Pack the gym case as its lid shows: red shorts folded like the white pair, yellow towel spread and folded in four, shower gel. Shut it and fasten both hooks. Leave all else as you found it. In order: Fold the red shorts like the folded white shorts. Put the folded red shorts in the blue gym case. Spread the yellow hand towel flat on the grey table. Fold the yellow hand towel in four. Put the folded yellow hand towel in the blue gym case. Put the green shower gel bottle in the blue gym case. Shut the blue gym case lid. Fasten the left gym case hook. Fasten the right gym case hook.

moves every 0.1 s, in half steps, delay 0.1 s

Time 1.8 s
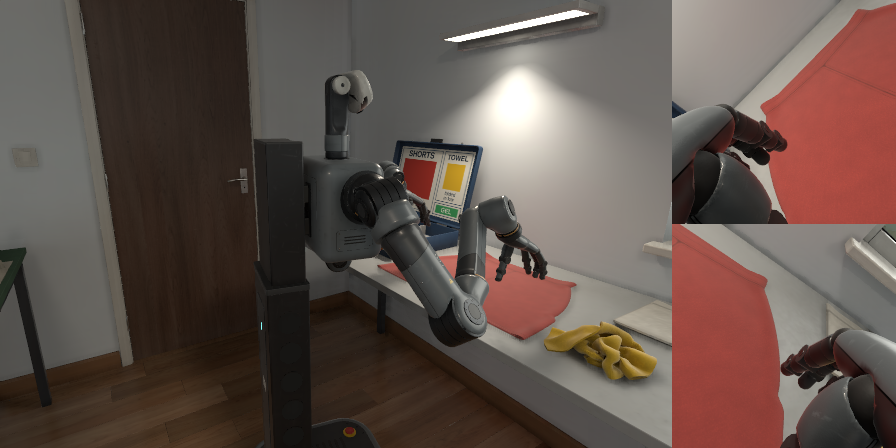C515 R628606510501600500593499536096t517487622i529606624m506607625r482607621e564600431 L571595603499600501407500465096t517513622i529394623m506393625r482393621e501617575

hold
Le505500490
Le514500473
Le519498463
R504492494500504500500 L500492506500496500500
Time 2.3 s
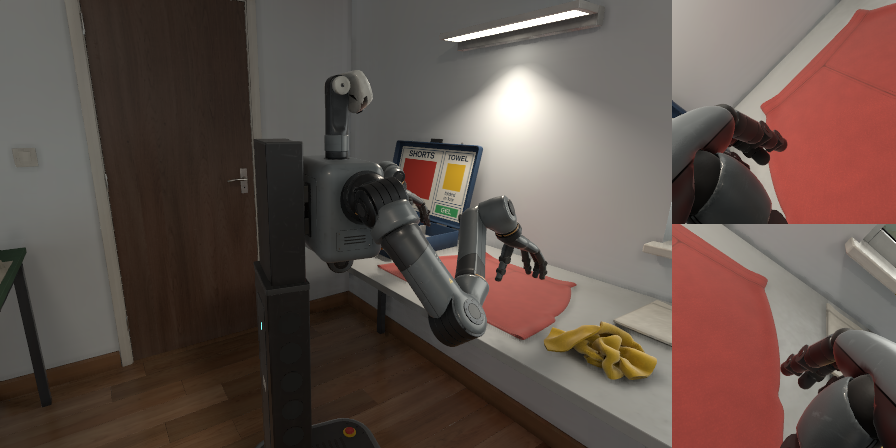C515 R628606510501600500593499536096t517487622i529606624m506607625r482607621e564600431 L571595603499600501406500465096t517513622i529394623m506393625r482393621e503617572

R515474485500512500500 L500476524502484496500
R522458478500518500500 L499462540506474495500e539490511
R526452474500520500500 L498456544506472495500e564482483
R528452472500520500500 L501456542506472497500e573474470
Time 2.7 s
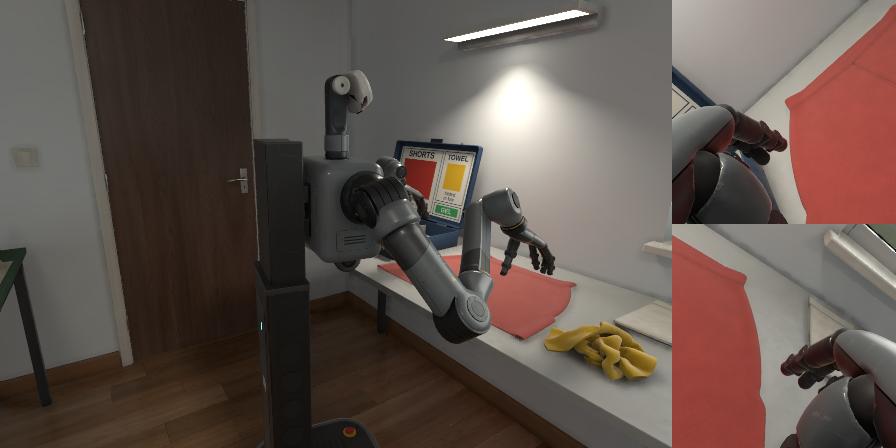C515 R633598506501600501597499524096t517487622i529606623m506607625r482607621e568598433 L571588610503600504414504450096t517513622i529394623m506393625r482393621e513615570

R527454470500520500500 L501456540506472497500e564472481
R526452472500520500500 L499456542506470495500e552474500
R526452474498520500500 L498456544506470495500e545476514
R526452474498520500500 L500456544506470495500e541476519
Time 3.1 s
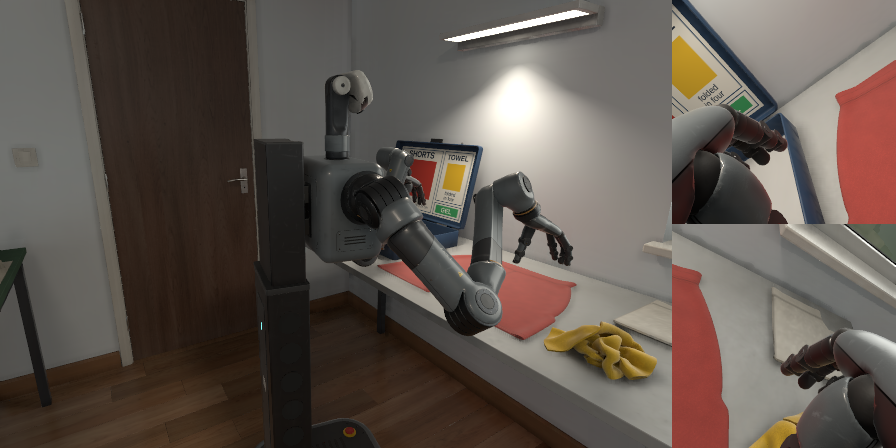C515 R639588500501600501600499509096t517487622i529606623m506607625r482607621e574595436 L571578619505600509427509433096t517513622i529394623m506393625r482393621e525609569

R526452472500520500500 L500456544506472495500e538476525
R526452472500522500500 L499456542506472497500e534476529
R526452472498520500500 L499456542506470497500
R526452472498520500500e530460498 L500456544506470495500
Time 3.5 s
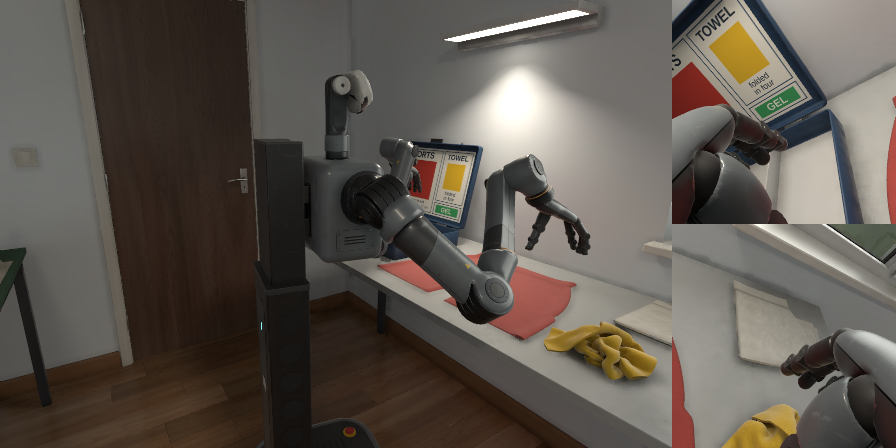C515 R644579494500600501600500495096t517487622i529606623m506607625r482607621e579591438 L571570628505599513441514420096t517513622i529394623m506393625r482393621e531605573

R526452472500520500500e532444481 L500456544506472495500
R526452474500520500500e529430464 L499456542506472495500e530470527
R526452472500522500500e525424462 L499456542506470495500e530468521
R526452472500520500500e521424468 L501456542506472495500
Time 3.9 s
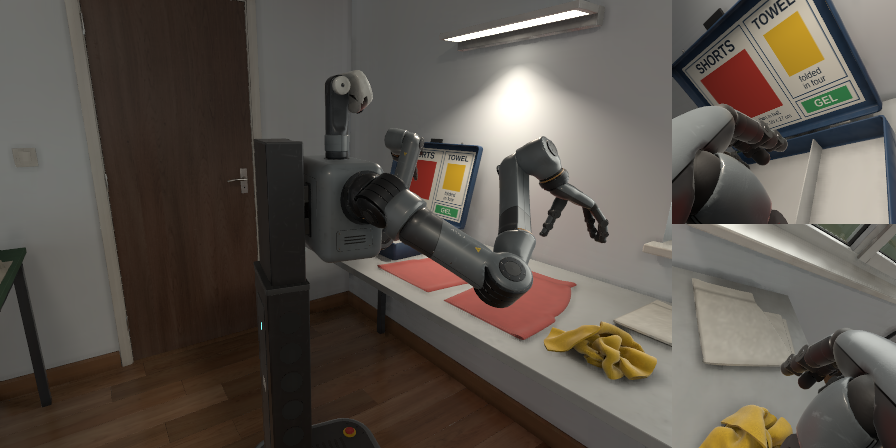C515 R650567488500600500597500478096t517487622i529606623m506607625r482607621e587575432 L571559639506598520464520409096t517513622i529394623m506393625r482393621e539597581

R526452472500520500500e516426471 L500456544506472495500
R522460478500518500500e512440481 L499464538504476496500
R511478489e505468490 L498480520502486498500
R502494496 L500494504
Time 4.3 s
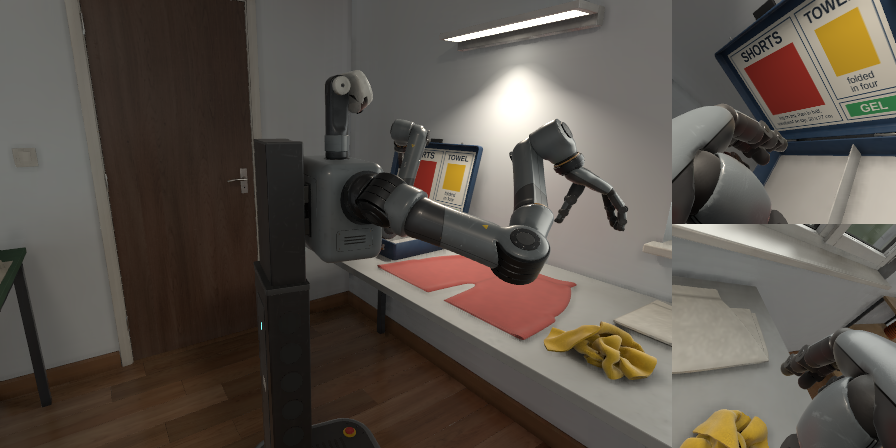C515 R655559483500600500594500467096t517487622i529606623m506607625r482607621e589564428 L571552646505597523479524405096t517513622i529394623m506393625r482393621e543592586

hold
hold
R500498500 L500498500
R500486502e500488500 L500488500e498490498
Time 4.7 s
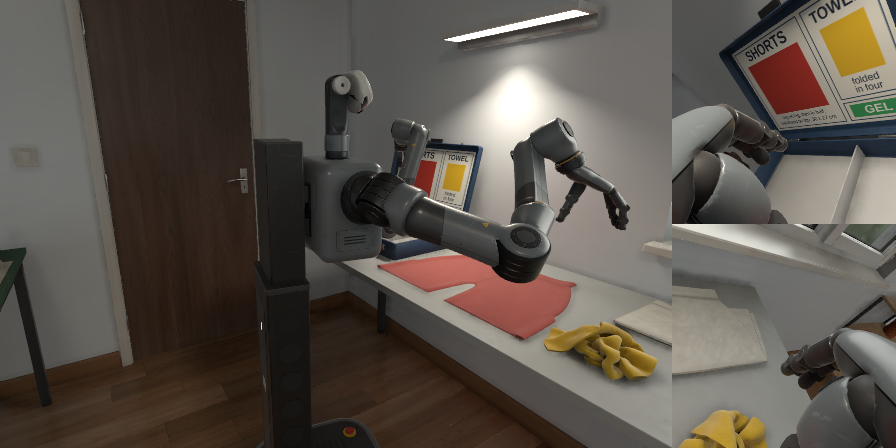C515 R655559483500600500594500467096t517487622i529606623m506607625r482607621e589563428 L571551646505597524480524405096t517513622i529394623m506393625r482393621e543591587

R498470502e500472500 L500472500e498472498
R498458500e500460500 L498456500e500460498
R498450498e502454502 L498448500e504452502
R500448500e502452502 L500448500e504452502
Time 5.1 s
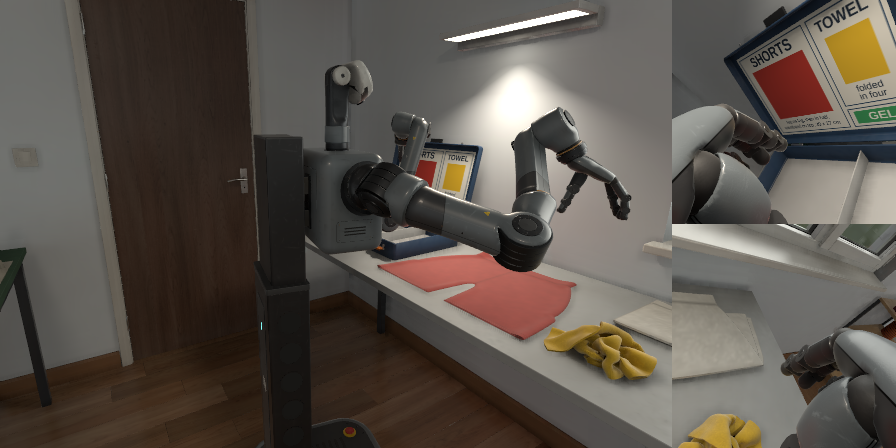C515 R655552483500600500594500467096t517487622i529606623m506607625r482607621e589557428 L571544646505597524480525405096t517513622i529394623m506393625r482393621e543585587

R500450500e502454500 L500452500e502454502
R500458500e500458500 L500458500e500460500
R500460500e500460500 L500460500e498462498
R500462500e498460498 L498462500e496464498
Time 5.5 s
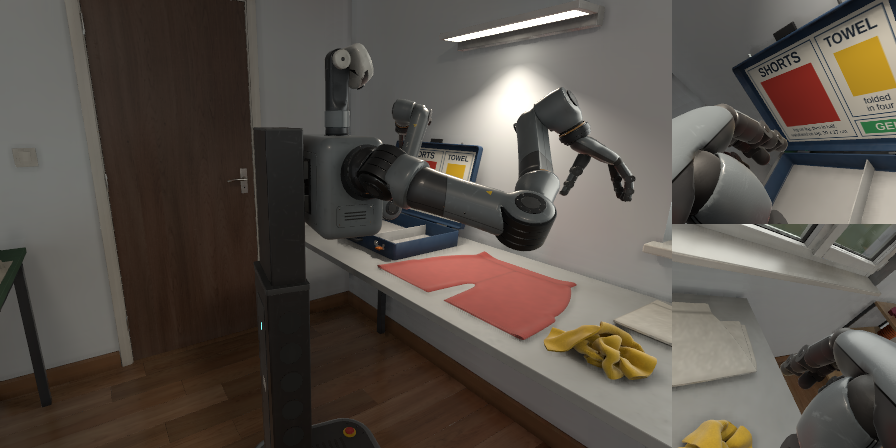C515 R655540483500600500594500467096t517487622i529606623m506607625r482607621e590545428 L572533646505597524480524405096t517513622i529394623m506393625r482393621e544573587

R500472500e496464496 L498472500e493472493
R498488500 L500488500
hold
hold
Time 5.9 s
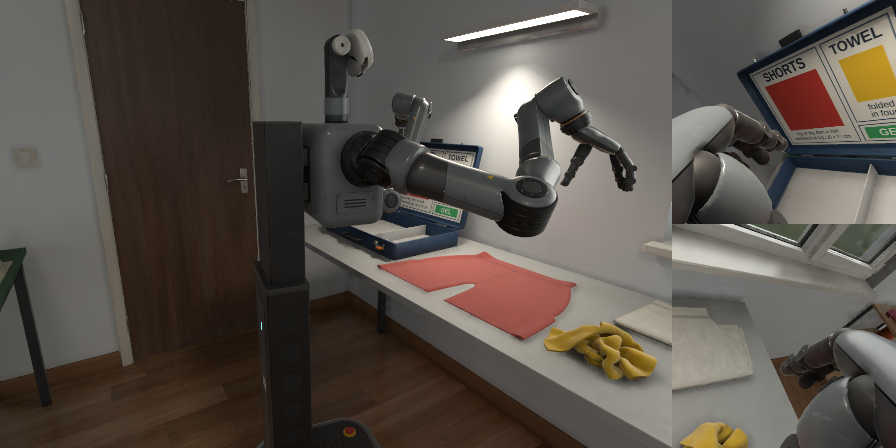C515 R654537483500600500594500467096t517487622i529606623m506607625r482607621e589541428 L571529646505597524480524405096t517513622i529394623m506393625r482393621e543569586

hold
hold
B501500500
B508500500
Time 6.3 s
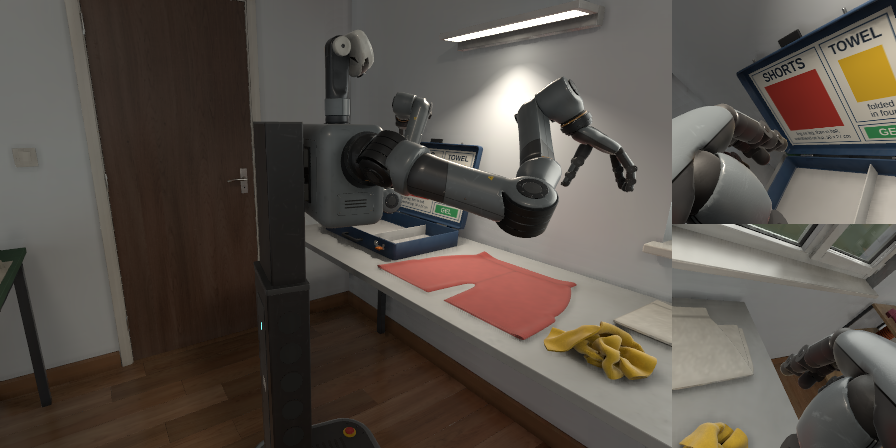C515 R655537483500600500594500467096t517487622i529606623m506607625r482607621e589541428 L572529646505597524480524405096t517513622i529394623m506393625r482393621e543569587

B520500500
B534500500
B545500500
B553500500
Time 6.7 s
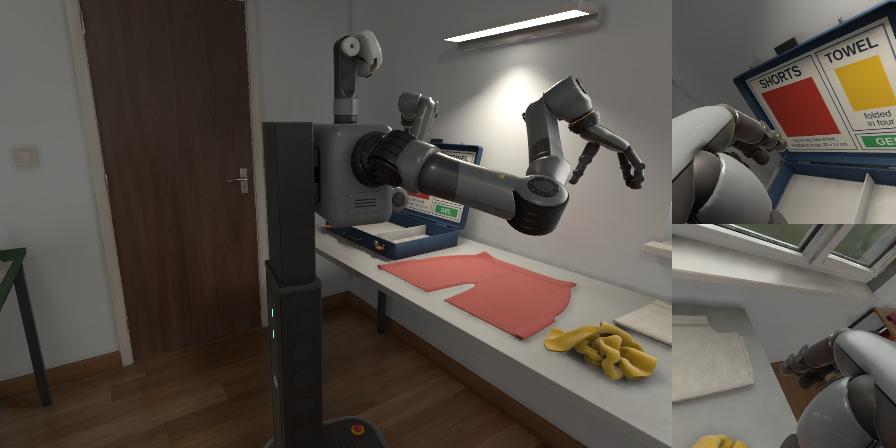C515 R663536486501600500594500467096t517487622i529606623m506607625r482607621e597541431 L580528650506597524480525405096t517513622i529394623m506393625r482393621e551569589

B555500500
B552500500
B545500500
B535500500
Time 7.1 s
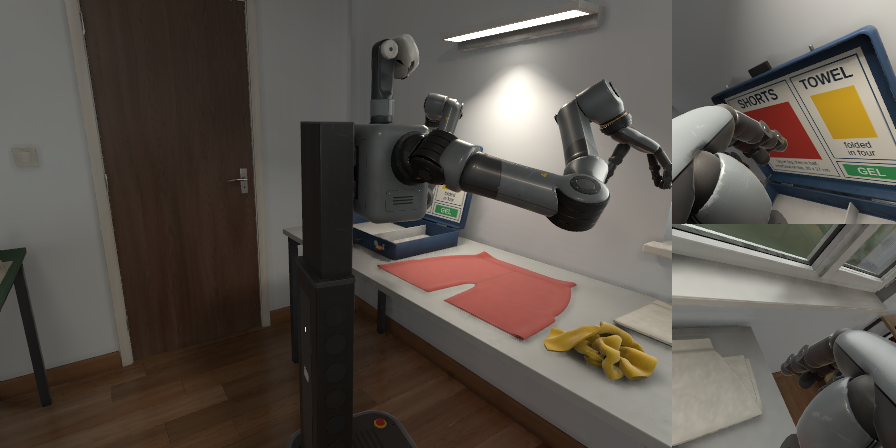C515 R689537496500600500594500467096t517487622i529606623m506607625r482607621e623541441 L606529659505597524480524405096t517513622i529394623m506393625r482393621e577569599

B522500500
hold
hold
hold
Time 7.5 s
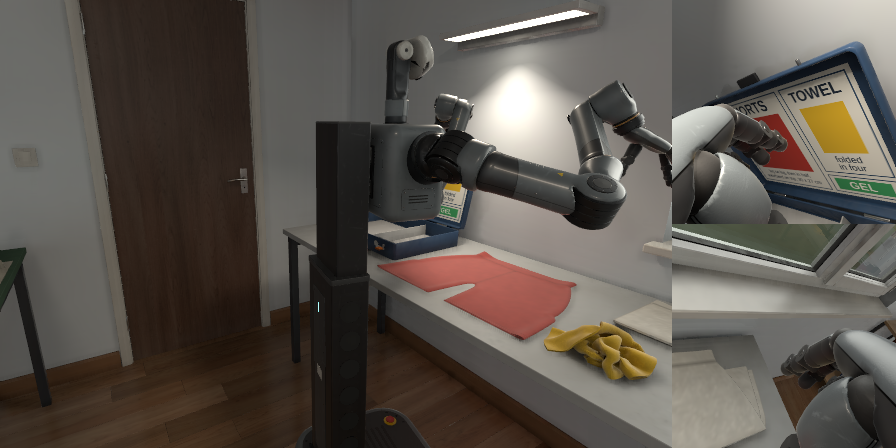C515 R694537498500600500594500467096t517487622i529606623m506607625r482607621e628541443 L611529661505597524480524405096t517513622i529394623m506393625r482393621e582569601

hold
hold
R508504503
hold
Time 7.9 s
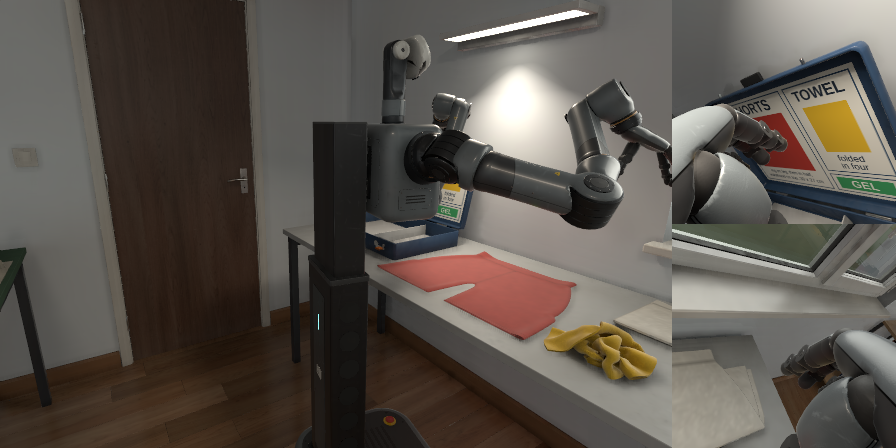C515 R694537497500600500594500467096t517487622i529606623m506607625r482607621e628541442 L610529661505597524480524405096t517513622i529394623m506393625r482393621e582569601

hold
hold
hold
R482522519500486500500t500503501i500497501m500496500r500496500e488496479 L510514495498510502500t500497501i500503501m500504500r500504500
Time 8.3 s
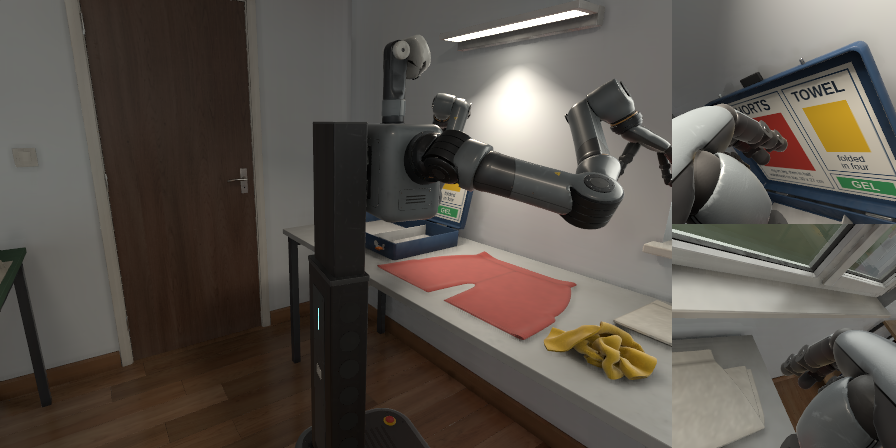C515 R693536497500600500594500467096t517487622i529606623m506607625r482607621e628540443 L610529661505597524480524405096t517513622i529394623m506393625r482393621e582569601

R463544535500474500500t500509502i499491501m500491500r501491500e474490456 L519526488496520504500t500491502i499509501m500509500r501510500
R451552540500470500500t500511502i499489501m500488500r501488500e470484451 L517530483494524503500t500489501i499511501m500512500r501512500
R449550540500468500500t500511501i499488500m500488500r501489500e473480460 L515528483494524503500t500489501i499512500m500512500r501512500
R451550540502468500500t500511500i499489500m500488500r501488500e476496472 L517530485494524503500t500489500i499511500m500512500r501512500
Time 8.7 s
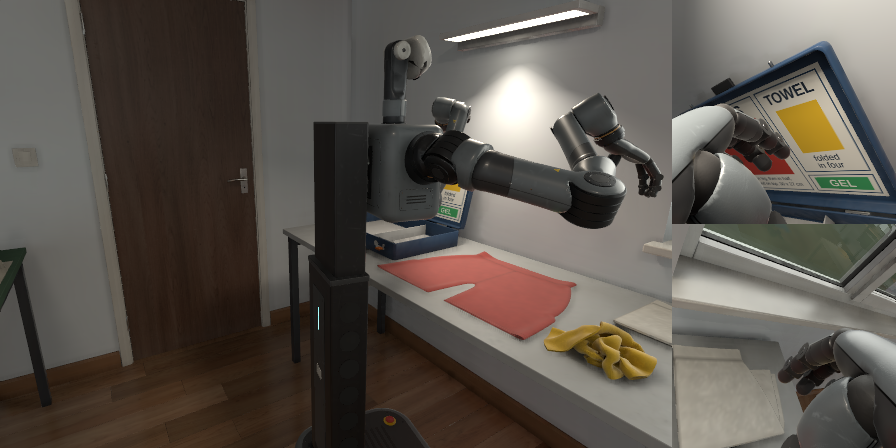C515 R685546504500600499599500485084t517496624i528596625m506597625r483597621e624538436 L614534658506598519466520408083t517503624i528404625m506403625r483404621e581571598

R452550542502470502500t500510500i499488500m500488500r501488500e480512480 L519532486494524505500t500488500i499512500m500512500r501512500
R454552542502470502500t500510500i499488500m500488500r501488500 L521532486494524505500t500489500i499512500m500512500r501512500e486516497
R455552540500468500500t500510500i500495500m500495500r500495500 L521530486494524503500t500490500i500505500m500505500r500505500e481518508
R453550540500468500500i500496500m500495500r500495500e484538497 L517528485494524503500t500497500i500504500m500505500r500504500e484516503
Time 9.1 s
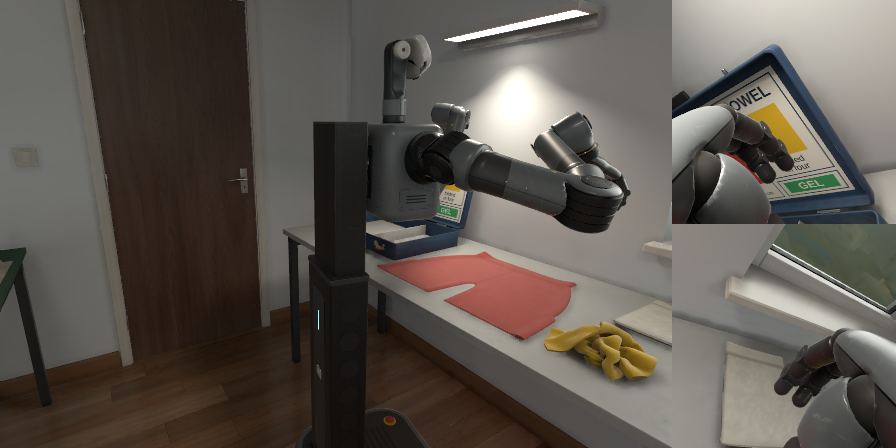C515 R675557513500600500600500508057t517508624i527582625m506583625r484582621e619540431 L618541655505599514449514415056t517490624i527418625m506417625r484418621e579573596

R453550540502468500500t500502500i500498500m500497500 L517528485494524503500t500497500i500502500r500502500
R453550540502470500500t500502500 L519530484494522503500t500499500m500501500
R455552540500470500500t500505499i500495499 L521530484496522504500t500488498i499507499m500504499e486512499
R455552540500470500500t500501500i500499500 L521530486496524504500t500499500i500501500m500501500e481514510
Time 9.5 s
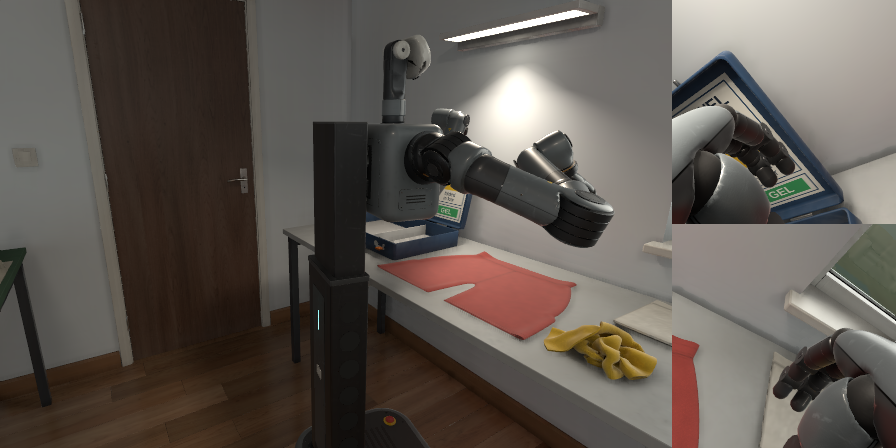C515 R665568522501600500595500532050t517513624i526579625m506579625r485579621e616546430 L622548651504600508435509425050t517487624i526421625m506420625r484420621e576576595

R453552540502468502500 L519532488494524503500i500499500e485512507
R453550540502468502500 L517530485492524503500
R453550540500470500500i500501500 L517530483494524503500t500502500
R448546542500470500500 L519530484496524504500e486508503
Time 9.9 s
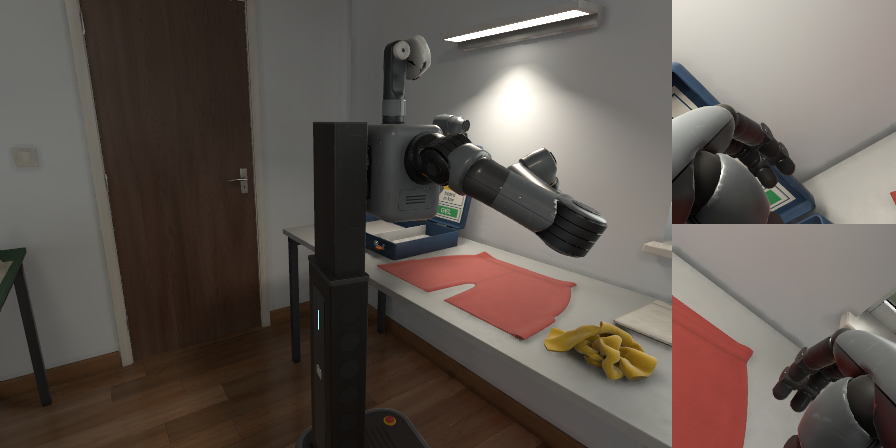C515 R655579531500600500585500553048t517514624i526578625m506579625r485579621e614551431 L626555648502600503422503438048t517485624i526421625m506421625r484420621e573579596

R442544543502470500500 L521530488496524504500e477512516
R438540545502472500500 L519534494496524502500e472516522
R434540545500472500500 L516540495498524500500e466518521
R432538547500472500500 L518540498500524498500e462518521
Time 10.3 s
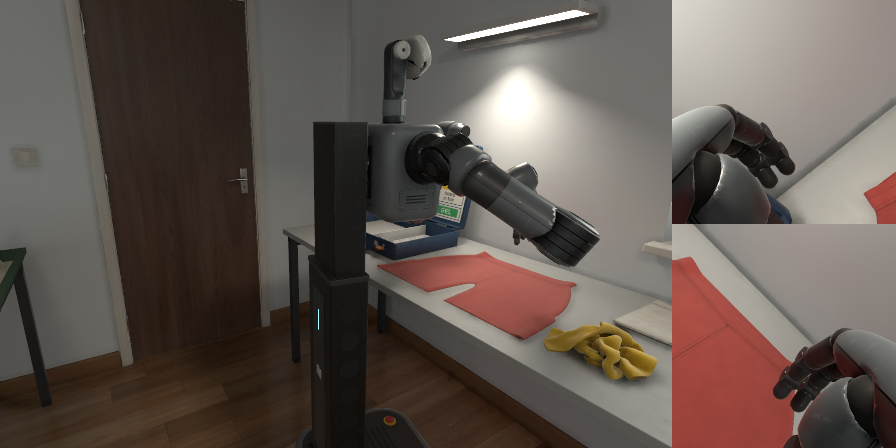C515 R640590542500600500569500573049t517514624i526579625m506579625r485579621e613559435 L631564645499600500410500456048t517485624i526421625m506421625r485421621e567582599

R432536545502472500500 L518540498500524498500e464514525
R434536545502472502500 L518540496500524500500e464512527
R434538547500472502500e510516529 L520540496500524500500e466510527
R434538547500472500500e511516533 L520540498498524498500e466506527
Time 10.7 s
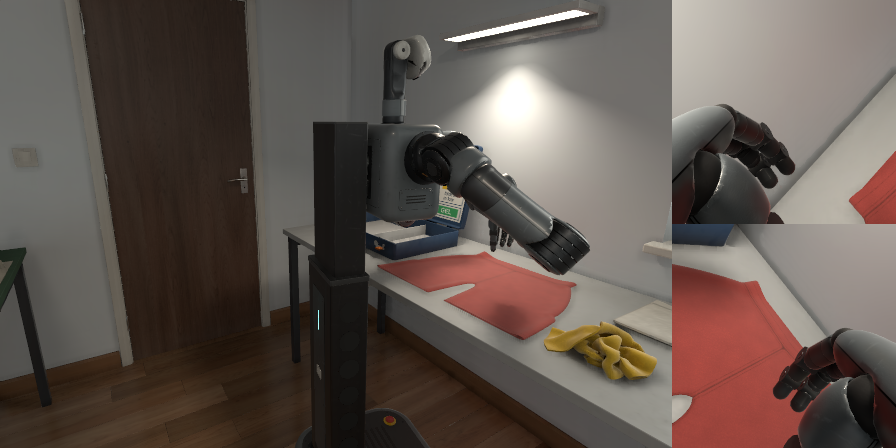C515 R625598552500600500552500586049t517514624i526579625m506579625r485579621e614564441 L635572644499600501404499473048t517485624i526421625m506421625r485421621e559585605

R432538545500472500500 L518540498498526498500e468506527
R432538545502472502500 L516540497500526498500e478504518
R434538545502472502500 L518540496500524500500
R434536545502470500500 L520540496500524500500
